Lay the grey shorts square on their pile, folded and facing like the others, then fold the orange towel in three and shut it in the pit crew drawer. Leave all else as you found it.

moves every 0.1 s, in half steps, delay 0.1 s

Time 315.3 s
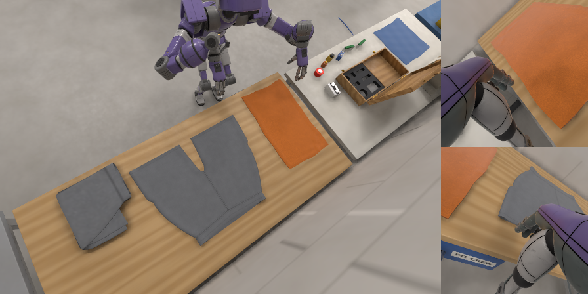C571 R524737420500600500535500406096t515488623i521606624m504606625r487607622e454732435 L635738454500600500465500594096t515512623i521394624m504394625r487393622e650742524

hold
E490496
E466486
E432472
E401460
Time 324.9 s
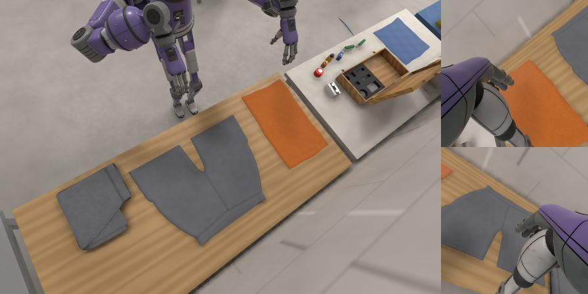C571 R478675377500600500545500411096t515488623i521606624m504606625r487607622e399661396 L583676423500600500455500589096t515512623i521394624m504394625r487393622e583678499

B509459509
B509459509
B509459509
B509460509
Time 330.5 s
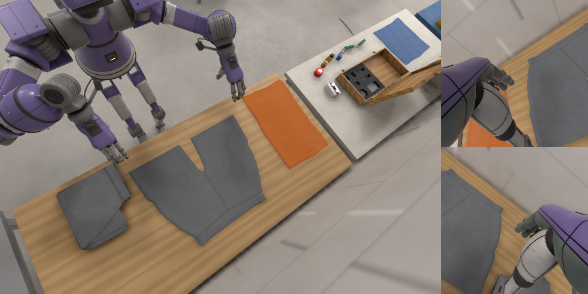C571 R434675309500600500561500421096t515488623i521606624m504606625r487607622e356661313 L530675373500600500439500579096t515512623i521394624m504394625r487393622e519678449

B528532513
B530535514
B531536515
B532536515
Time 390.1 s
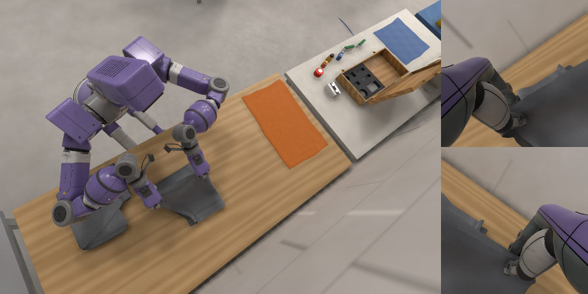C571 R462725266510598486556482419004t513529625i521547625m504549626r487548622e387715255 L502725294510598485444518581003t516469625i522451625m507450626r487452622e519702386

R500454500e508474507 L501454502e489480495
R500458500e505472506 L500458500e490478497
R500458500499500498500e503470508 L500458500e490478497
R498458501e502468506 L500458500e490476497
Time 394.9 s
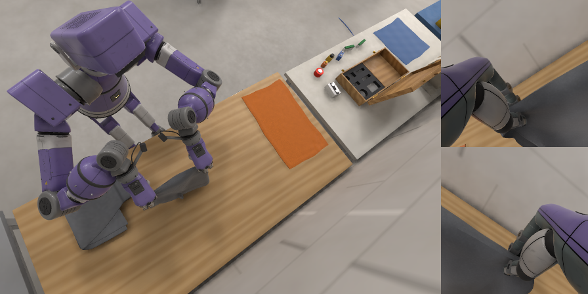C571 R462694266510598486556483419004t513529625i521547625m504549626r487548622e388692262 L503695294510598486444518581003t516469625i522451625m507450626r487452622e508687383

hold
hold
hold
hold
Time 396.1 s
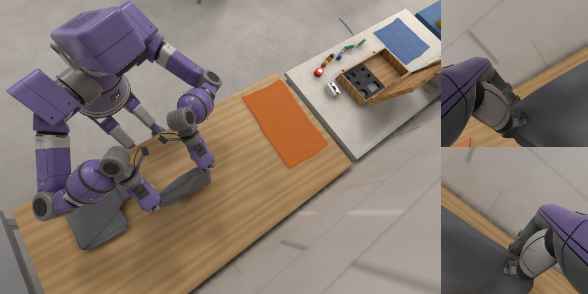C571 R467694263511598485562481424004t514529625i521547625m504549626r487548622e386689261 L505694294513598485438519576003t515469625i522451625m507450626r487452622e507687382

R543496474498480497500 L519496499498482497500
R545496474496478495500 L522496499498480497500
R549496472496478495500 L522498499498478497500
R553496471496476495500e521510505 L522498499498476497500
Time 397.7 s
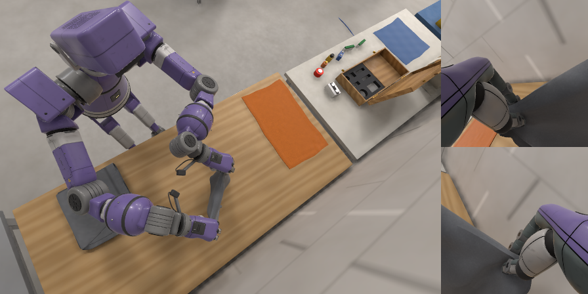C571 R517693243530595494593469481004t516530625i521548625m504549626r487548621e414685266 L527693291531595494407531520003t513469625i522451625m508450627r487451623e503679370

R555498490498484497500 L525498494500484497500
R550498491499484496500 L524498495500484497500
R544498492499486496500 L519500496498486497500
R535498494498490497500 L515500497498490497500
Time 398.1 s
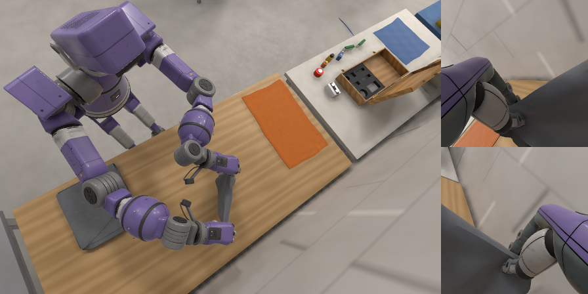C571 R529693241533595498594467493004t517530625i521548625m504549626r487548621e427678272 L533693290533594498406533507003t513469625i522452625m508449627r487451623e500677365

R520498497499494498500 L509498498500494497500
hold
L498498501500500500500
hold
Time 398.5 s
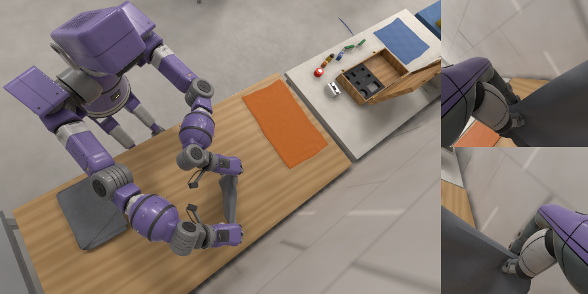C571 R534693240534594500594466498004t517530625i521549625m504549626r487548621e434672277 L535693289535594500406535502003t513469625i522452625m508449627r487451623e499676363

hold
L500500500
hold
hold
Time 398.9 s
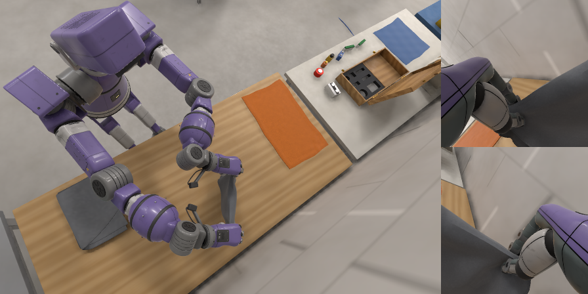C571 R534693240534594499594466498004t517530625i521549625m504549626r487548621e434672276 L535693290534594499406534502003t513469625i522452625m508449627r487451623e499676364

B499498501
B496496503
B493493505
B490489508
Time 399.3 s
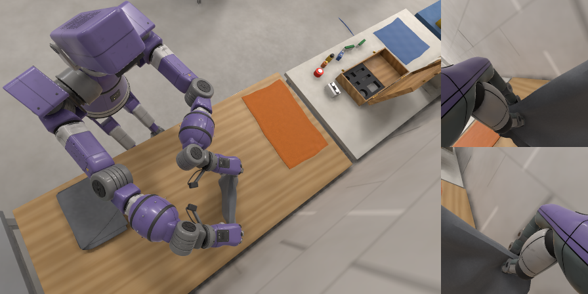C571 R534694241534594500594466499004t517530625i521549625m504549626r487548621e433672276 L534693290534594500406534502003t513469625i522452625m508449627r487451623e497676364

B487485510
B484482512
B481480514
B478477517
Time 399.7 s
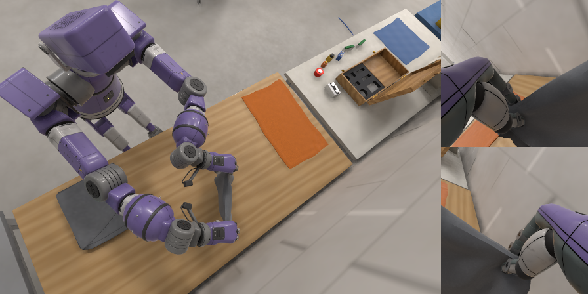C571 R530694243534594501594466501004t517530625i521549625m504549626r487548621e428672276 L529693292534594500406534499003t513469625i522452625m508449627r487451623e490676365

B476474519
B474471520
B472469521
B469466524
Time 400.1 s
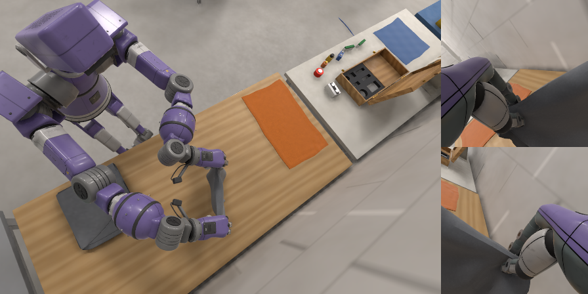C571 R522693247534594502594466506004t517530625i521549625m504549626r487548621e420672274 L519693296534594502406534494003t512469625i522452625m508449627r487451623e477676367

B468464525
B468464525
B466462526
B465461527
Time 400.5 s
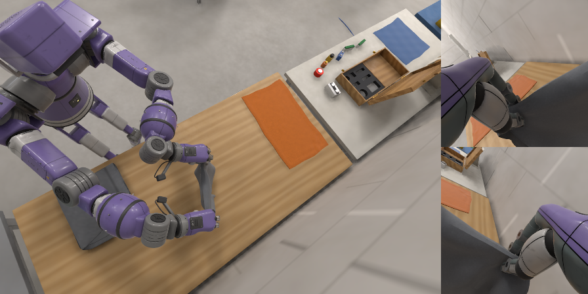C571 R512693252533594505593466513003t517530625i521549625m504549626r487548621e408672272 L505693301534594505407535487003t512469625i522452625m508449627r487451623e458676368

B464460528
B464459528
B465460528
B464460528
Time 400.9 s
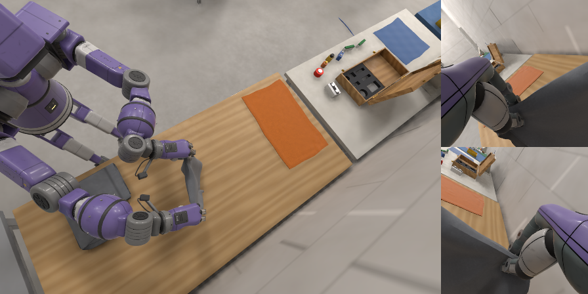C571 R500693256533594508592466521003t518530625i521549625m504549626r487548621e394672267 L489693305534594507408535480003t512469625i522452625m508449627r487451623e436676368

B465461527
B465461527
B466462527
B468464525
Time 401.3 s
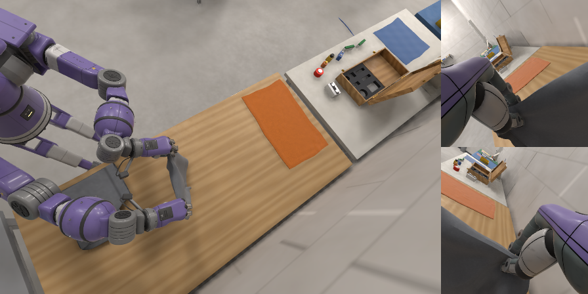C571 R486693261532594511589466529003t518530625i521549625m504549626r487548621e379672261 L471693307533594511411535471003t512469625i522452625m508449627r487451623e410676365

B469465525
B471467523
B472470521
B474472519
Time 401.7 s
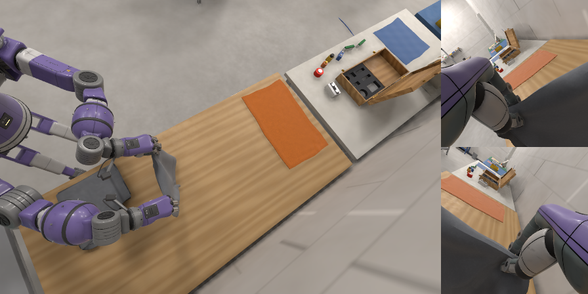C571 R475693263531594513587466536003t518530625i521549625m504548626r487547621e368672256 L457693308532594513413535465003t511469625i522452625m508449627r487451623e392676362

B477475518
B480478516
B482481514
B485484511
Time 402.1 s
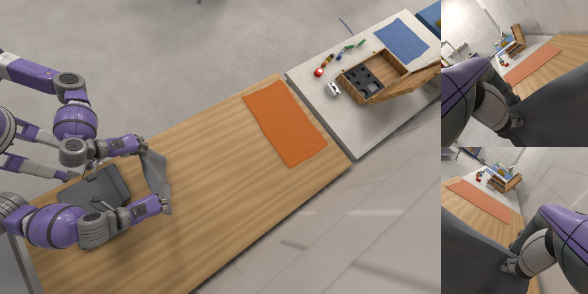C571 R468693264531594515585466540003t519530625i521549625m504548626r487547621e361672251 L447693308531594515415535460003t511469625i522452625m508449627r487451623e380676359

B488487509
B491490507
B494493505
hold
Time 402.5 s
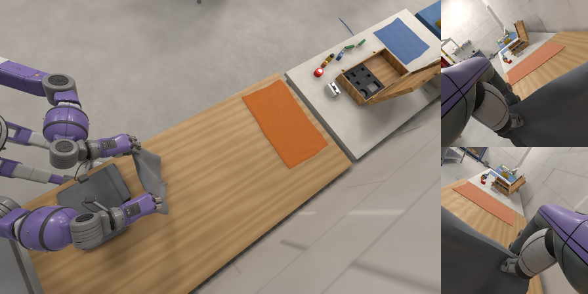C571 R464693264530594515584466542003t519530625i521549625m504548626r487547621e359672250 L442693308531594515416535458003t511469625i522452625m508449627r487451623e375676357

hold
B499500500
B498499501
B498497502
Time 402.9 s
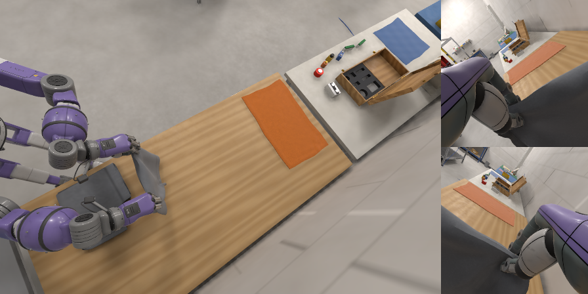C571 R464694265530594515584466542003t519530625i521549625m504548626r487547621e358672249 L441693309531594516416534458003t511469625i522452625m508449627r487451623e374676357

B497496502
B497496502
B496496503
B496496504
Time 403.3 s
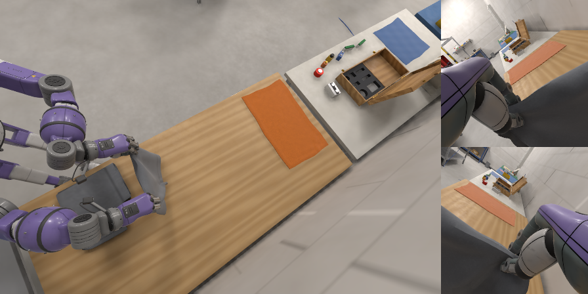C571 R462693264530594516584466543003t519530625i521549625m504548626r487547621e357672248 L440693308531594516416535458003t511469625i522452625m508449627r487451623e372676356

B495495504
B494494504
B494493504
B494493505
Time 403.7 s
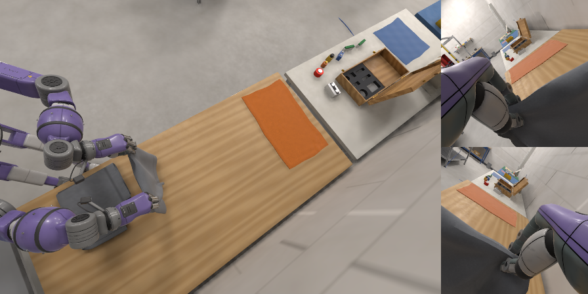C571 R461693265530594516583466544003t519530625i521549625m504548626r487547621e356672248 L438693308530594516417534457003t511469625i522452625m508449627r487451623e370676355

B494493505
B493493505
B493493505
B493493506
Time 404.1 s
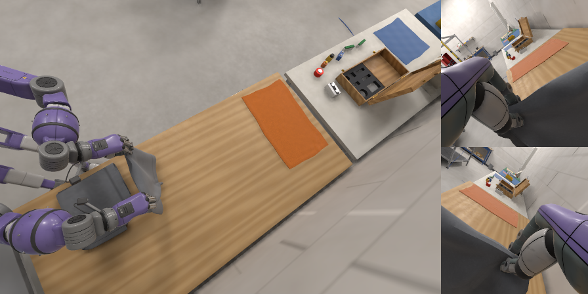C571 R459693265530594516583466545003t519530625i521549625m504548626r487547621e354672246 L435693308530594517417534455003t511469625i522452625m508449627r487450623e367676354

B493492506
B492492506
B492492505
Lt508463484 B493492505
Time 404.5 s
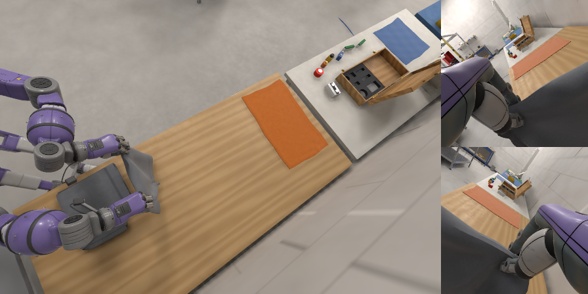C571 R456694265529594517582466547003t519530625i521549625m504548626r487547621e351672245 L432693308530594517418534454003t511469625i522452625m508449627r487450623e362676353

B493492505
B493493505
B493493505
B493493506
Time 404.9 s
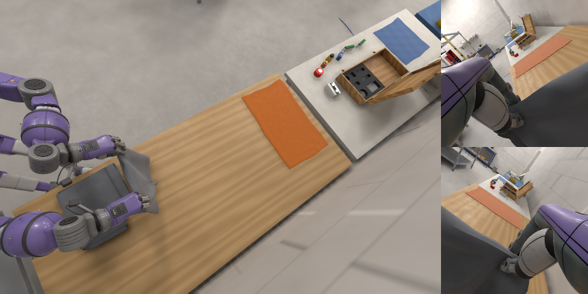C571 R453693265529594517581466548003t519530625i521549625m504548626r487547621e349672243 L428693307530594518419535453003t511469625i522452625m508449627r487450623e358676351

B494493505
B495493504
B495494504
B495495504
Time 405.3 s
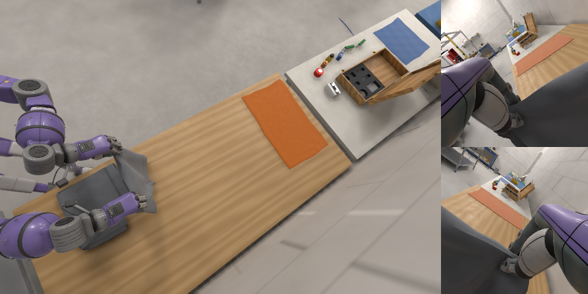C571 R451693265529594518580466549003t519530625i521549625m504548626r487547621e347672241 L425693307529594518420535451003t511469625i522452625m508449627r487450623e354676350

B495495504
Lm497514493 B496496503
B497497502
B497497502
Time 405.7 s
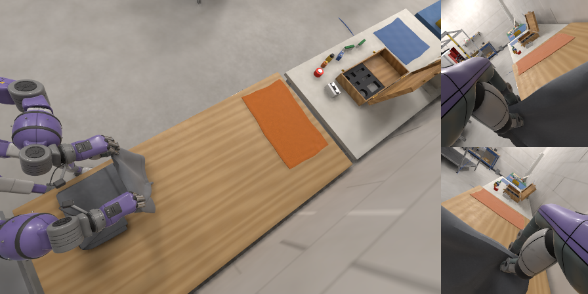C571 R449693265529594518580466550003t519530625i521549625m504548626r487547621e346672240 L423693307529594518420535451003t511469625i522452625m508449627r487450623e352676349

B498497502
B498498501
hold
hold
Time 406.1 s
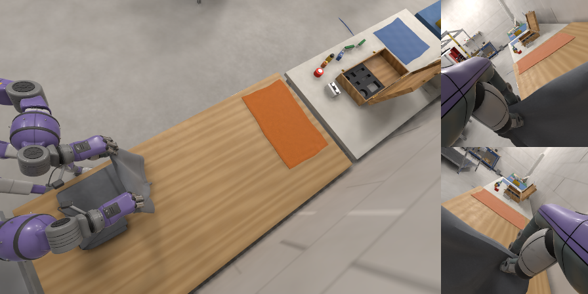C571 R448693264528594518580466550003t519530625i521549625m504548626r487547621e345672240 L422693306529594518420535450003t511469625i522452625m507449627r487450623e351676348

hold
hold
hold
hold
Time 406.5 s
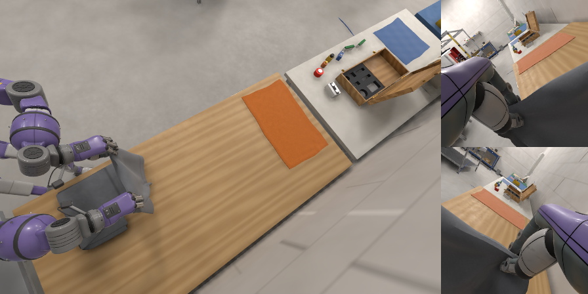C571 R449693265528594518580466550003t519530625i521549625m504548626r487547621e345672240 L422693306529594518420535450003t511469625i522452625m507449627r487450623e351676348

hold
hold
hold
hold
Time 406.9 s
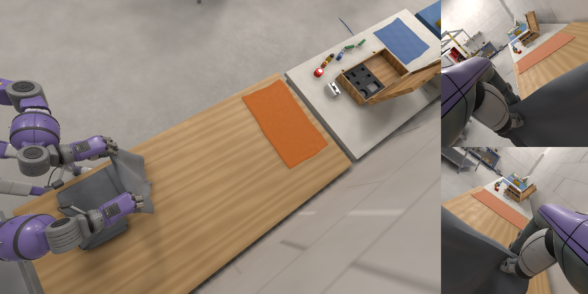C571 R448693265528594518580466550003t519530625i521549625m504548626r487547621e345672240 L422693306529594518420535450003t511469625i522452625m507449627r487450623e351676348

hold
hold
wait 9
R496508502 L492508500500498500500
R490518504500498498500 L486520501500496500500
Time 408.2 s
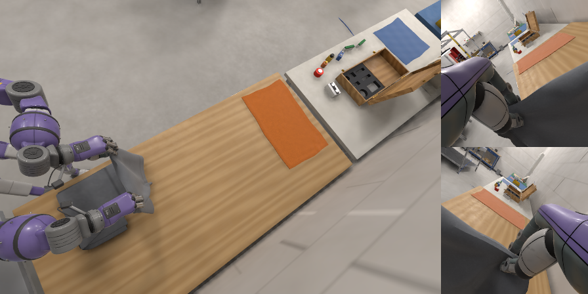C571 R448694265529594518580466550003t519530625i521549625m504548626r487547621e345673239 L422694306529594518421535450003t511469625i522452625m507449627r487450623e351677348

R486524503500496498500 L482526501
R482524501500496500500 L478524499500496500500
R478522499500496500500 L474522497
R474522497500496500500 L470522493500496502500
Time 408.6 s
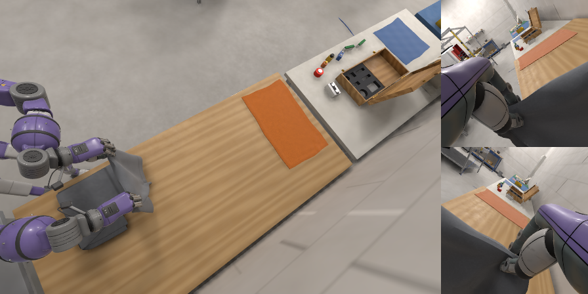C571 R445699265529594519578466552003t519530625i521549625m504548626r487547621e342680235 L417699306529594519422535448003t511469625i522452625m507449627r487450623e350681349

R469520489 L465520490
R463520484 L459518482e498504498
R459518480502498500500 L457516476e510456507
R459514476 L459512476500498500500e514432505
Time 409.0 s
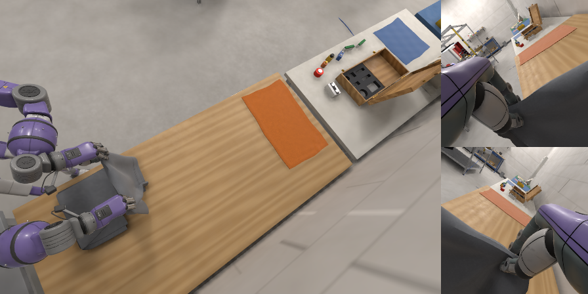C571 R438703263529594519577466553003t519530625i521549625m504548626r487547621e338686229 L410703303528594519422534447003t511469625i522452625m507449627r487450623e350683349

R459512474500498502500 L459512476e510434496
R459508472 L459510472e505444486
R458510470 L457510472e501454482
R459512472 L459510472e499464478
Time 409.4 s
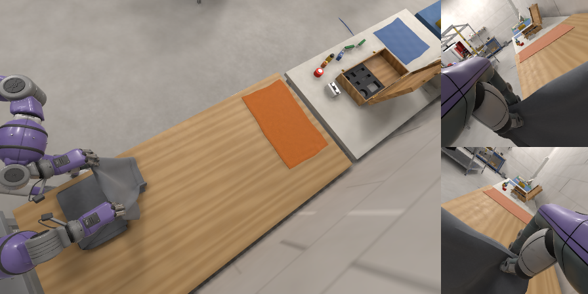C571 R428706256528594519577466554003t519530625i521549625m504548626r487547621e329693218 L400706297529594520423535446003t511469625i522452625m507449627r487450623e352668348

R461512474 L459510472e497470476
R461516474 L461514476e497478476
R465514474 L463514476e497482476
R465518476 L465516476498502500500e497490478
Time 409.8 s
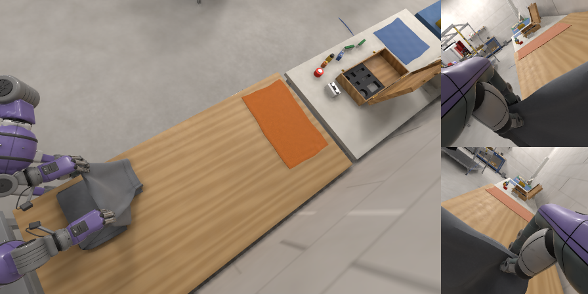C571 R421709251528594519577466554003t519530625i521549625m504548626r487547621e323696212 L393709292529594519423535446003t511469625i522452625m507449627r487450623e351664344

R469516478 L467514478e495494480
R471514477 L469516479498502500500e495496482
R473518479 L471518481498502500500e495500482
R475516483 L475516483498502500500e497502486
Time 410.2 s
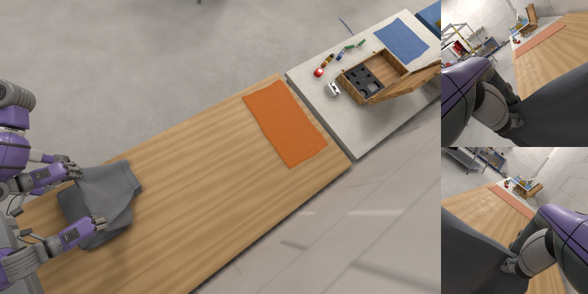C571 R413713246528594519577466554003t519530625i521549625m504548626r487547621e314699206 L385713286530594517422534447003t511469625i522452625m507449627r487450623e350662338

R479512485 L479512485498502500500e497500488
R481514489 L481512489498502500500e498502490
R490504493 L490504494
L496502498
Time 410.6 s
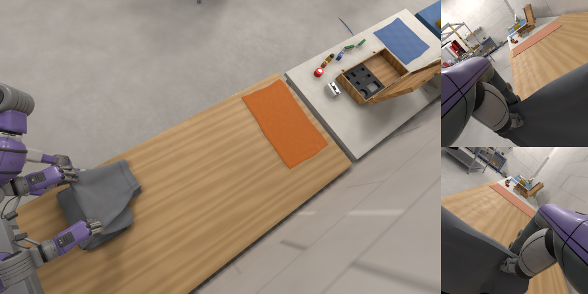C571 R410715243528594519577466554003t519530625i521549625m504548626r487547621e310700203 L381715284530594516422534448003t511469625i522452625m507449627r487450623e350662336

hold
hold
R500500500
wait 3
R494504496 L494504496500502500500
R488510493 L486510493
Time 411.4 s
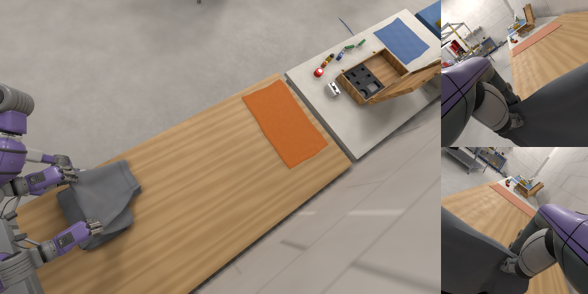C571 R409715243528594520577466554003t519530625i521549625m504548626r487547621e310700203 L381715284530594516422534448003t511469625i522452625m507449627r487450623e350663336

R483514489 L481514489498502498500e497504488
R479516487 L479516487e495502484
R477520485 L479518487e495506484
R477522483 L477522485498502498500e495510484
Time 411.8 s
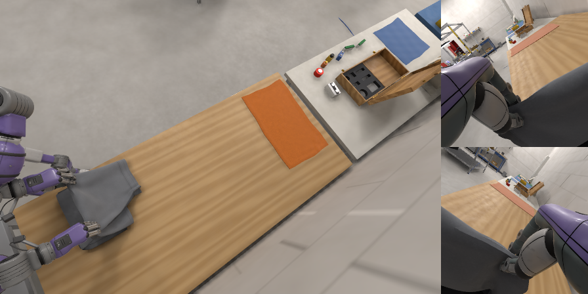C571 R406718241528594519577466554003t519530625i521549625m504548626r487547621e306701201 L378718282531594515421534448003t511469625i522452625m507449627r487450623e349664334

R477524485 L475524485e495512484
R477524485 L475524483498502500500e493514482
R475528483 L473526483498504500500e493516482
R475530481 L473528483e493518484
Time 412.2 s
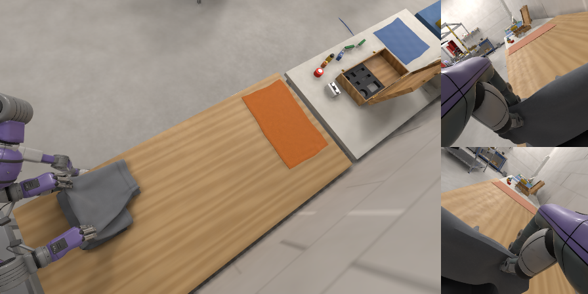C571 R401723238528594520577466554003t519530625i521549625m504548626r487547621e300702198 L373723278532594513421534449003t511469625i522452625m507449627r487450623e348666330

R475530483 L473530483498502498500e491520480
R475530483 L475532483498502498500
R475532483 L475532483498504500500
R477534485 L477532485
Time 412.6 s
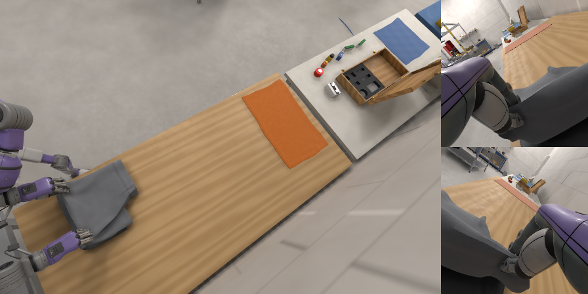C571 R395731234528594520577466554003t519530625i521549625m504548626r487547621e292703195 L367731274533594511420534450003t511469625i522452625m507449627r487450623e345672325

R479532485 L479530487498502500500
R479530485 L479530487498504500500
R481532487 L481530487
R486530491 L483530489498502498500e490532491
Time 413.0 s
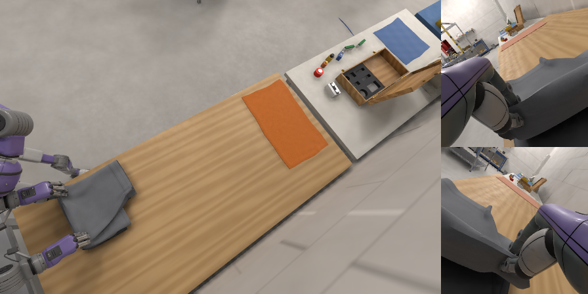C571 R391737231528594520577466554003t519530625i521549625m504548626r487547621e288703194 L363737271533594510419534452003t511469625i522452625m507449627r487450623e344676322

R488528491 L486528493498502498500e490534496
R488524493 L488524495e492528496
R490522493 L490522494498502500500e492522496
R492520494 L490518494e494520498
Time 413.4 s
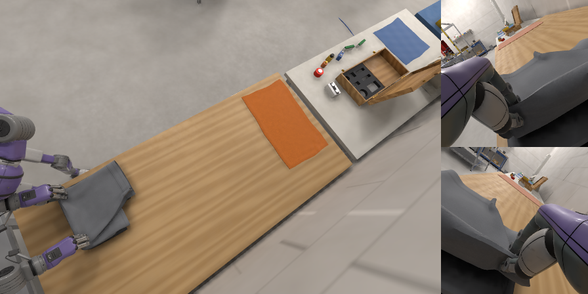C571 R388744229528594520577466554003t519530625i521549625m504548626r487547621e284705194 L360744269534594508419534453003t511469625i522452625m507449627r487450623e341683321

R496510496 L494510496
hold
R500500500
hold
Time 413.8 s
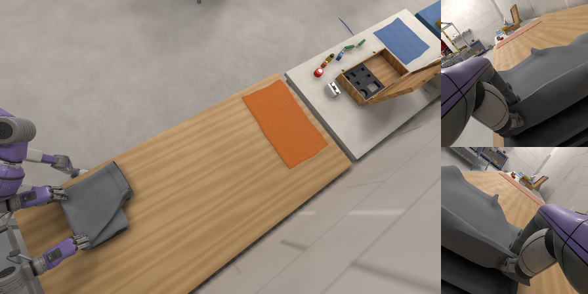C571 R387746228528594520577466554003t519530625i521549625m504548626r487547621e283705195 L359746269534594508419534453003t511469625i522452625m507449627r487450623e341685320

hold
R498500498 L496502498498502500500
R494502496498500502500 L494502496496502502500e500510506
R492504494496500504500 L492502494496504502500e500514508
R494504494496500504500 L492502496496504502500e500512508
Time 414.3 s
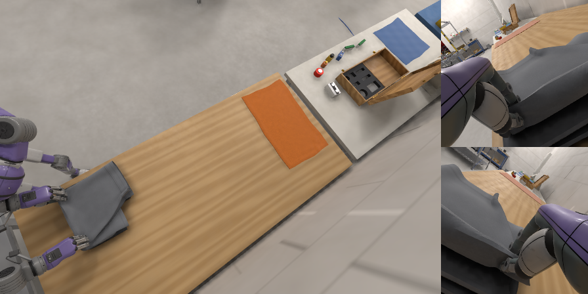C571 R386746228527594519578467554003t519530625i521549625m504548626r487547621e283705194 L358746268534594506418532453003t511469625i522452625m507449627r487450623e341686321

R496500496 L496502498496502502500
L498502500
hold
hold
hold
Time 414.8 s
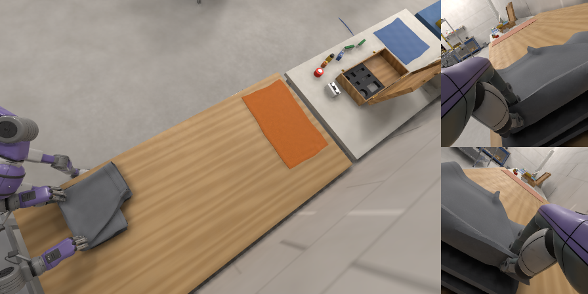C571 R385747227526595518578469554003t519530625i521549625m504548626r487547621e283704194 L357746267533594504417531454003t511469625i522452625m507449627r487451623e341687322

R498500498500500502500t500536485 L498500498500500502500t507464485i497519490
R496500496498500504500t499527490i499489495m500497497r500505501 L496498496498500504500t506473490i498510495m497507495r500497499
R494498494494500508500t497509497i500506500m499511500r500511501 L492498494496502508500t505492498i500492501m498493499r500490500e500510508
R490498493493500510500t496495499i500518500m500518500r499520501 L488498493494502510500t504506500i500482500m498486499r500482499e501516512
R481498487491500512500t496492499i499518499r500516500 L481500487493504514500t504509500i499482500m500483499r501485499e497522512
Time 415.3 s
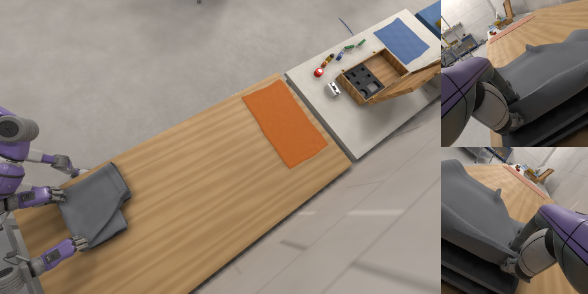C571 R384746226522596515579474555007t518532625i522554626m504555626r487555622e283703193 L356746267529596502415526454007t513467624i522445626m504445626r487444623e341688323

R475498483491500514500t497490500i499516499m501514499r501508499 L477500483491506516500t502511500i499484498m499485498r501492499e495526512
R473500481491500516500t499495500i499507500m500506500r501505499 L473500481491506516500t500505500i500493500m500493500r500495500e493528510
R473500481489500517500t500499500i500501500 L473498481493506514500t500501500i500499500m500499500r500497500e490530506
R473496483491498514500t500501500 L475494481493508514500e490526504
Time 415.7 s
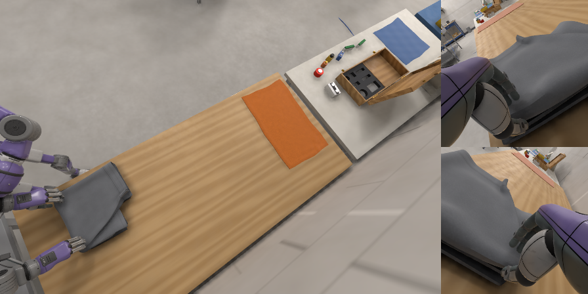C571 R379747222511599508582486556033t515523624i521571625m504570625r488568621e283698190 L350746263517598495411513456033t515477624i521428625m504429625r488432622e340693325

R475490483493498510500m500499500 L477492483495508512500i500502500
R479482485494500508500 L479484487496506510500
R484476491496500506500 L483476489496504506500e506484494
R492484494 L492482492498502502500
